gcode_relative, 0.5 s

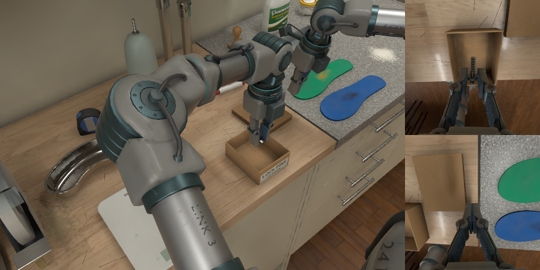R 589 -239 80, 15 12 -98, 18 -98 -9, 0. L 480 -52 93, 0 1 -100, 8 -100 -1, 16. Base. Camera 43 301 679, 62 -30 -72, -47 -88 -4

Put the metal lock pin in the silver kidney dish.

T1 G91 G1 X0.0 Y0.0 Z0.0 A0.0 B0.0 C0.0 S0.1
T2 G91 G1 X17.5 Y32.8 Z0.8 A0.3 B-0.7 C-1.0 S0.0
